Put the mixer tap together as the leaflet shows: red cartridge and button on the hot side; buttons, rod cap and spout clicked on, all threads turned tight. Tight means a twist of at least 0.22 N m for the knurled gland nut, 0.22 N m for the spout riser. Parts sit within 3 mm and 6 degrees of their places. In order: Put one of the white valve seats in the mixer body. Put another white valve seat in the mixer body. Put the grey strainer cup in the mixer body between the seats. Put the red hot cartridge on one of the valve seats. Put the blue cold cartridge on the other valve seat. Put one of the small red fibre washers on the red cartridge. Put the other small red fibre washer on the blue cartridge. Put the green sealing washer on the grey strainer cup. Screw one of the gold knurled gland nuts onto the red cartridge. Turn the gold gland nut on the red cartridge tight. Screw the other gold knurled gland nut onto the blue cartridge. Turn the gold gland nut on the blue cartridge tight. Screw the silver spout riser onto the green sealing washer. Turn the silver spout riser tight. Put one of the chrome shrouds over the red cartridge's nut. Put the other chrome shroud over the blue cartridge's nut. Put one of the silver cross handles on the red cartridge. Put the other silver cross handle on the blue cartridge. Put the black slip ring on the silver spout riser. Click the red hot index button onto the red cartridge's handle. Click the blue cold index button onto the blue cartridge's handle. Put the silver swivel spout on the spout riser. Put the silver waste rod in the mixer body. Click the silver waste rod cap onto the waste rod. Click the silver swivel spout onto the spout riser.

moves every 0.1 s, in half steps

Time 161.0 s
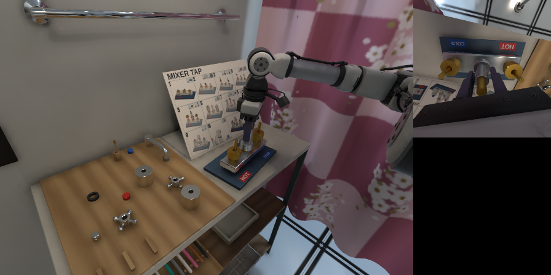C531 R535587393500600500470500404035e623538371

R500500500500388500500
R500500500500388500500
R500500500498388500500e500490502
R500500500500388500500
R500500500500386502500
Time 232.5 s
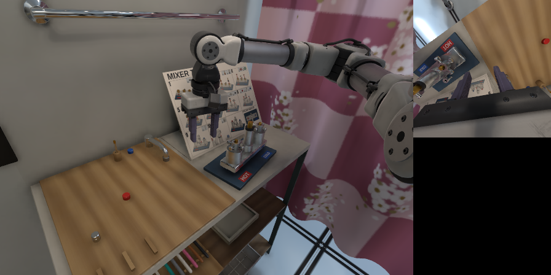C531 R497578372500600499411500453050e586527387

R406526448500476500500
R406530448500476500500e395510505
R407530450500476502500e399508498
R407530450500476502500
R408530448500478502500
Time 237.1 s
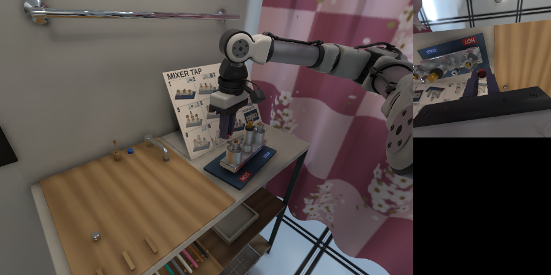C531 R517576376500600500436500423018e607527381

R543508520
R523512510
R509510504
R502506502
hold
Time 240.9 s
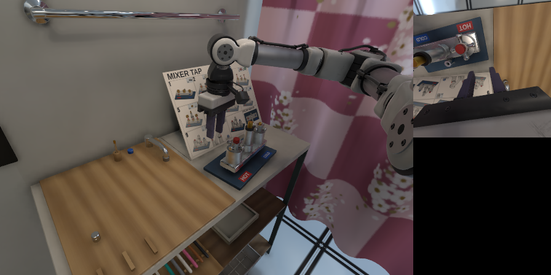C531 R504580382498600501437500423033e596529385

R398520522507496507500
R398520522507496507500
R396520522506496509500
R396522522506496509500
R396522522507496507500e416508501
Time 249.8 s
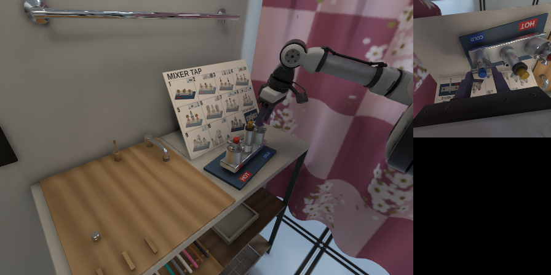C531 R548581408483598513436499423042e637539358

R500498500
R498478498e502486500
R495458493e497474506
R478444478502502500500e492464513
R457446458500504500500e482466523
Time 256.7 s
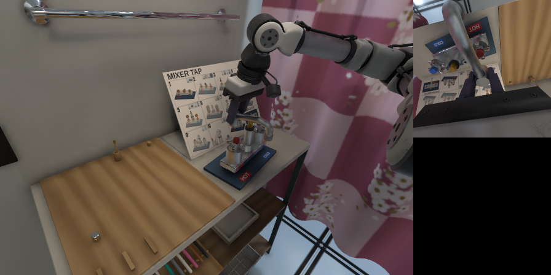C531 R523567384485598516427499432027e619526374

R581488558500498500500e570510450
R564498550e554510459
R542508534e531512475
R523512518e517508487
R509508508
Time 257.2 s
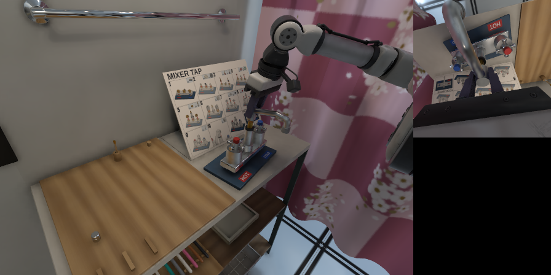C531 R535568393484597516428500431027e631529365

R504502503
hold
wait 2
R498506498500496500500
R498512498500494500500
R500514498
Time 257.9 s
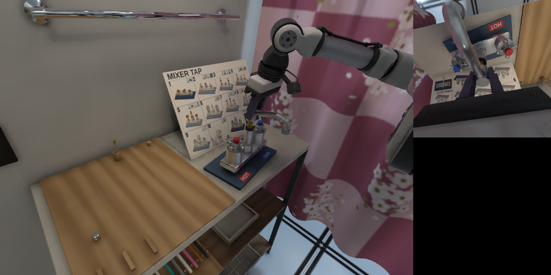C531 R535569393484597516429500429027e632530365

R500516500
R500520500
R500522500
R500522500
R500518500
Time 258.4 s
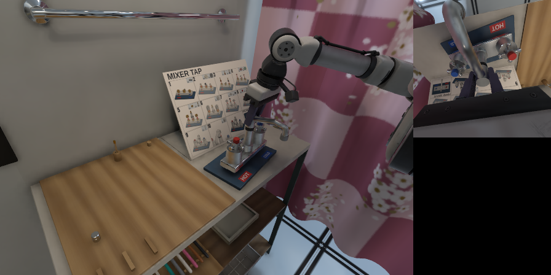C531 R535574393484597516429500429027e632533364

R498518500
R498524500
R498524500
hold
R500514500496498497500
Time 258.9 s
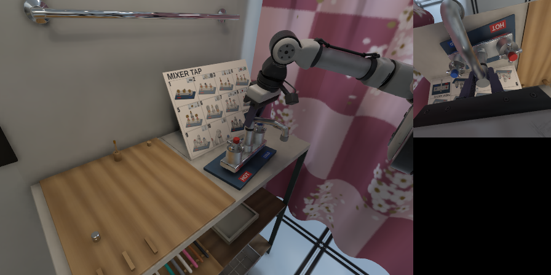C531 R535575393483597517429500429027e632534364

R500504500
R500496500
R498490500
R498488500
hold
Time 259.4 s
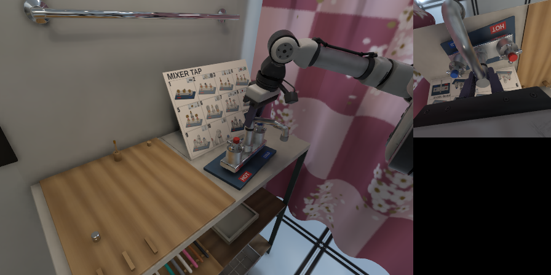C531 R535575393485598515430500429027e632534364

hold
R500488500502500502510
R500488500502500502508
hold
hold
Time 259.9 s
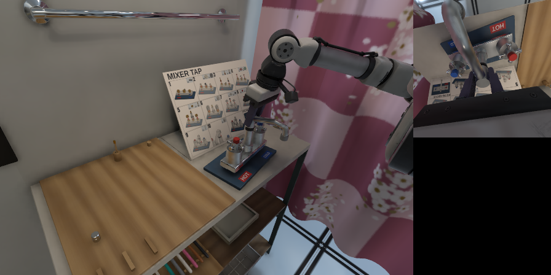C531 R535574393484597516430500429027e632534364

R500492500500500500500
hold
hold
hold
hold
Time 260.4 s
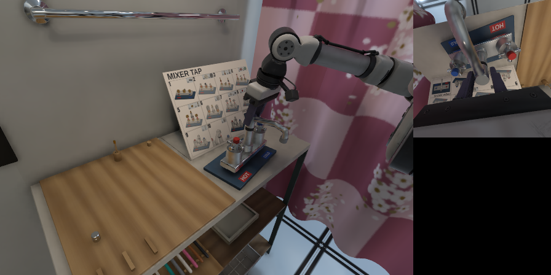C531 R535573393484598515429500429035e632533364

hold
R500490500e498488502
R500470500e500478502
R486456499e487472514
R460456497
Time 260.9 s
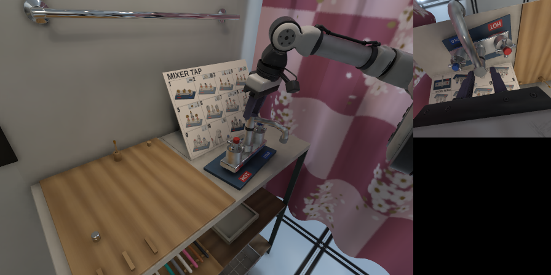C531 R533567393484598515429500429036e631529365

R432472496
R409496496498498498500
R399512494e404482558
R396518493498498498500e405484552
R398516493498496498500
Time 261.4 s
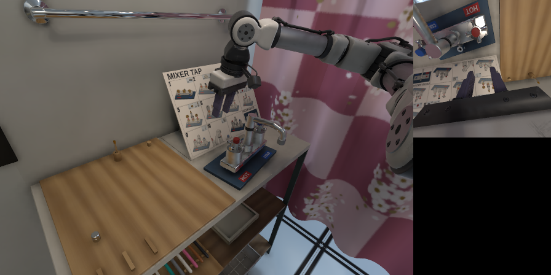C531 R508567391486598514431500428035e609524380

R398518493
R398518493498498498500
R398518493498498498500e394502525
R398518491498496498500e395496517
R398520491498496500500e399498510
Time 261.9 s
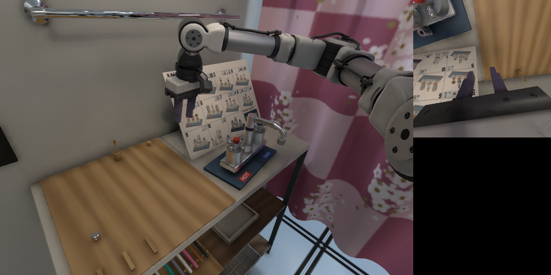C531 R481572389488599511433500426035e581524388

R398518493498496500500
R397516495498496498500
R398518493498498498500
R398520493498498500500e397504485
R398520493498498500500
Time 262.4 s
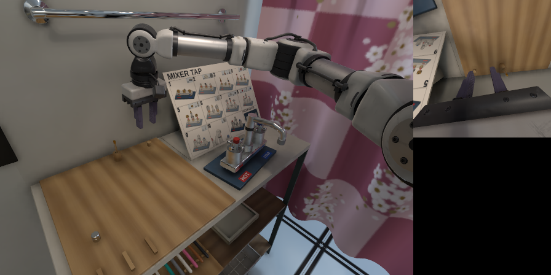C531 R453577388490599508435500424035e552526387

R397520495498498498500
R403526494
R414534494500498500500
R438538497e440512473
R465540500
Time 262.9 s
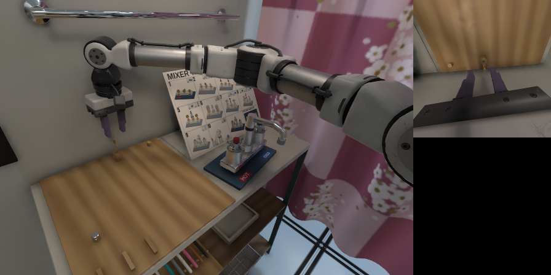C531 R432584386492599507436500424035e528529378

R486530501
R498516502
hold
hold
R500500500
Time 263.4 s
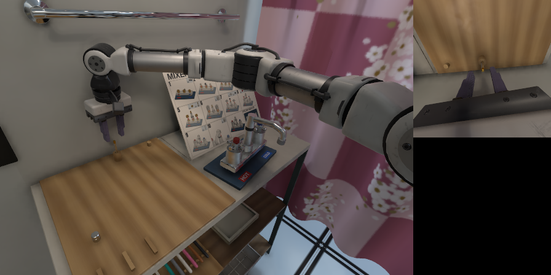C531 R431588386491599507436500424035e527531377

R498508502500500500485
R494520501
R494528501
R498530500
R500522500
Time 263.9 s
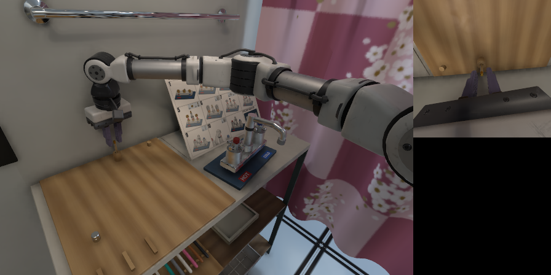C531 R430593386491599507436500424020e526534376

hold
hold
hold
R500500500500500500479
hold
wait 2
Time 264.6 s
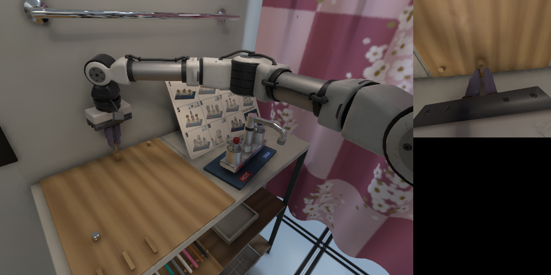C531 R430594386491599507436500424006e526534376

hold
hold
R500490502
R500474502
R500458500
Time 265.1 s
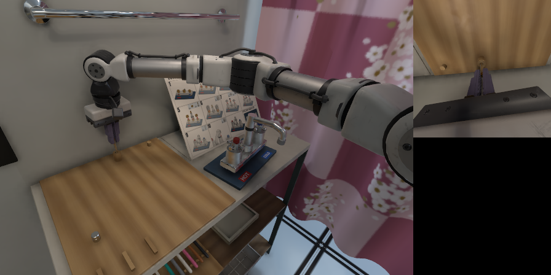C531 R430590386491599507436500424005e526533377

R502450500e502470502
R519452497500492500500
R546456494500478500500
R573466491498460500500
R591478492498444500500
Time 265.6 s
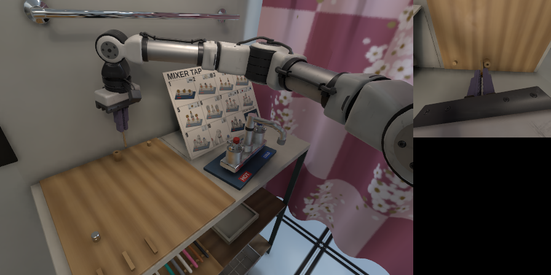C531 R438580385490599506448500414005e535528381

R597490491498432500500
R599494494498426500500
R596494497498426500500e594498521
R591494501498426498500e589496514
R589494502498424498500e582500509
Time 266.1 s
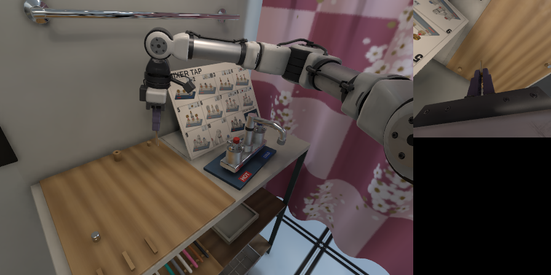C531 R466578384488599498518500402005e561528388

R587498504498424500500e579508504
R586496508498424500500e579508500
R587494512498424500500e572512497
R587494514498426500500e574510493
R587496516498426500500e571508491
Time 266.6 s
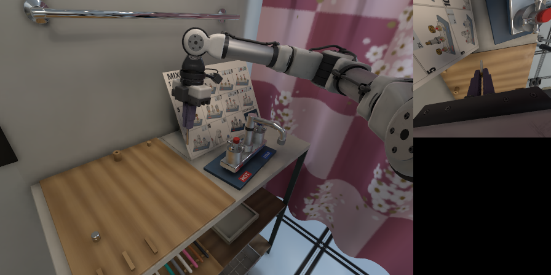C531 R489576387492599491577500436005e582531388

R588496520500424500500e569500488
R591494523500424500500
R595494528500426500500
R596494532498428500500e571482479
R593498533498436500500e569468476
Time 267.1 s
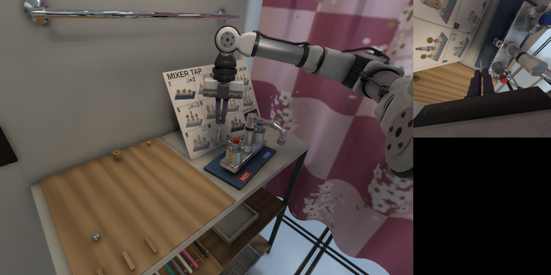C531 R512575393499599488600500492005e601531383

R587500534500450500500e562478475
R568510527500468500500e549498478
R545518519
R523516510500496498500
R507510505
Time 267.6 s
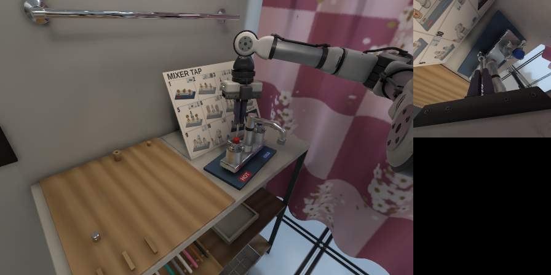C531 R528578400503599488598500518005e612529378

R502504502
R500502500
hold
hold
R498506500
R498512502
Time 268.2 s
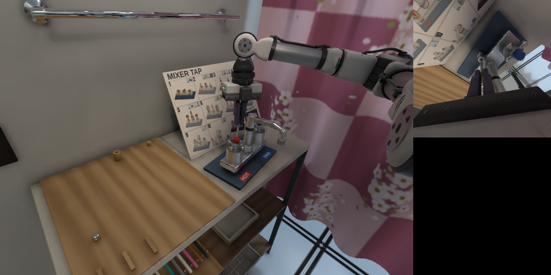C531 R527579400503599489598499518005e612530378

R498514502
R500516500
R500524500
R500530500
R500530500
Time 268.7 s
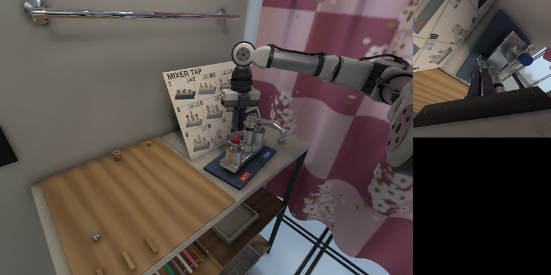C531 R527585400503599488598499517005e612533378

R500524500
hold
hold
R500502500
hold
R500502500500500500524
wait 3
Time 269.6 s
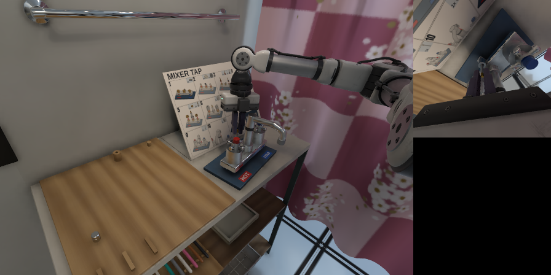C531 R527588400503599489598499517016e612535378

hold
hold
hold
hold
R498488500
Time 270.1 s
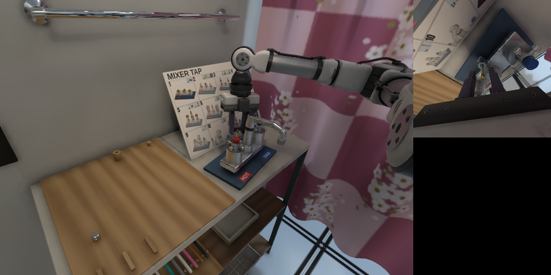C531 R527588400503599488598499517029e612535378

R496468499e500478502
R473462491e482472511
R439474481
R410490469502500500500
R401502463e419498530
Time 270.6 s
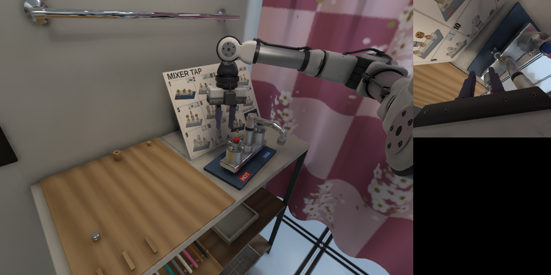C531 R513581395502599489598499517029e603531382

R400508457504500501500e418500526
R403510454e417502521
R404512448504500501500e416504517
R407512444e414500513
R410512439504500503500e411498508
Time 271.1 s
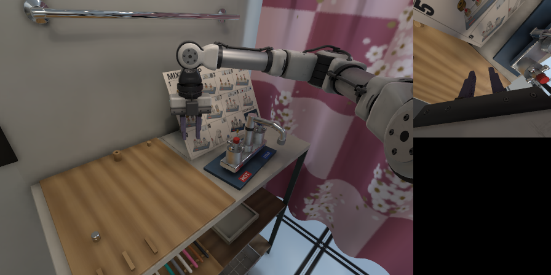C531 R487584381502600492599499517029e579531388

R412510435504500503500
R417510430504500501500
R420510426504500501500
R425512421504500501500e415500488
R430512418504500503500e415496484
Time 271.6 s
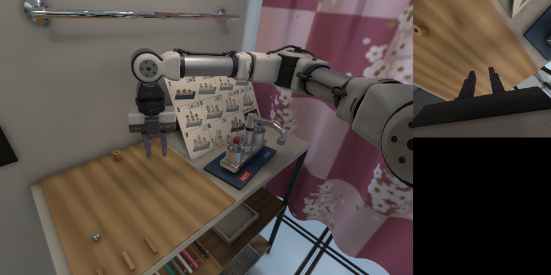C531 R466587362502600496599499517029e555532387

R434512415504500503500
R437512411504500501500
R441508410504500501500
R448510405504500501500e419498467
R453514402504500503500e423500464
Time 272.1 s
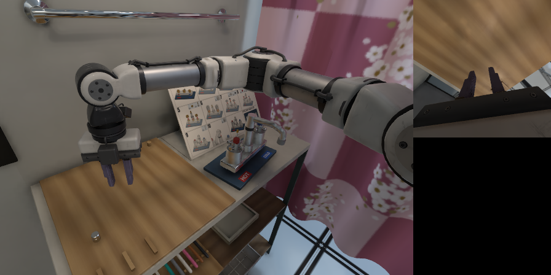C531 R450590337501600499599499517029e533532380

R455516402e426506460
R462530410502500500500e432510459
R472546422
R482552446
R491548472
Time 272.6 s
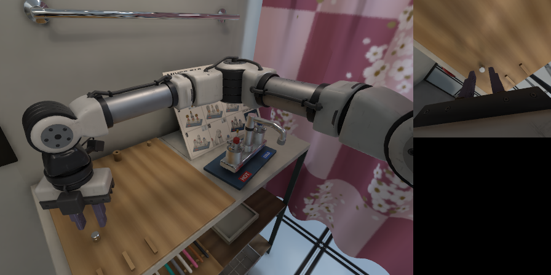C531 R442600317501600500599499517029e516536370

R498534489
R500516498
hold
R500500500
hold
R500506500
R502514500
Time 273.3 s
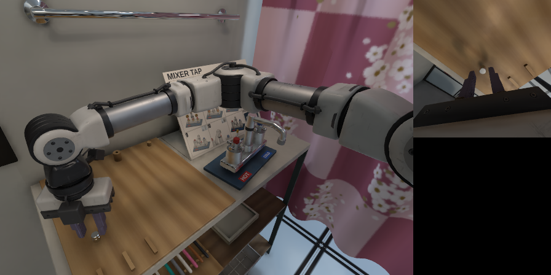C531 R442604317500600500599500517029e516539369

R502520500
R502522500
R502516500
hold
R500502500
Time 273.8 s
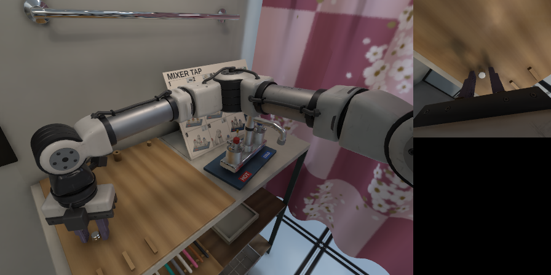C531 R443608317500600500599500517029e516542369

hold
hold
R500500500502500500470
hold
hold
hold
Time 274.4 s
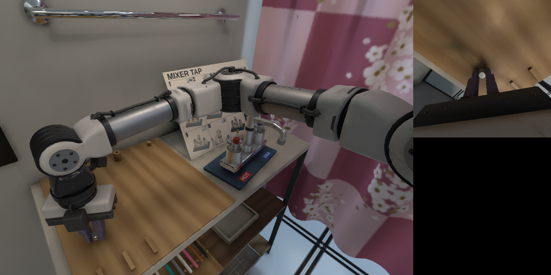C531 R443608317500600501599500517015e516542369

hold
hold
R500488502
R502466502
R508446512e510468512
R517430530e524456523
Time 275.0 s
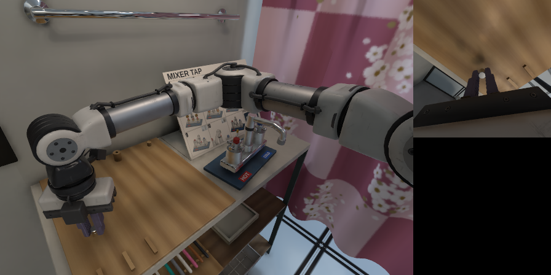C531 R443604317500600501599500517015e517538370

R529430550498498500500
R545442567
R555460579500498500500
R560472582500498500500e582482542
R564482583500498498500e588488539
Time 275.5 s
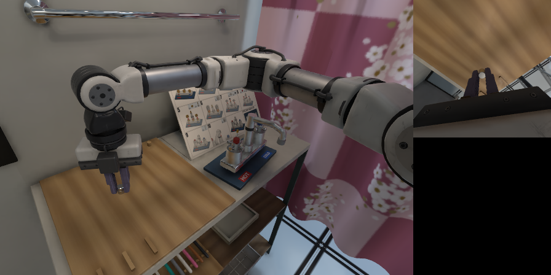C531 R455588335499600500598501519015e534531381

R564486583500498498500e588492532
R566488581500498500500e589494526
R569486580500496500500e595490524
R571486578e594492517
R573486577500498498500e593494513
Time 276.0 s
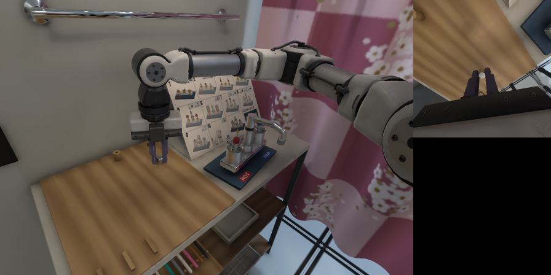C531 R474585357499600501598500521015e559529388

R576488575500498498500e594498507
R576488573500498500500e595496501
R578488571500498500500e594496497
R581486570500498500500
R581488566500496498500
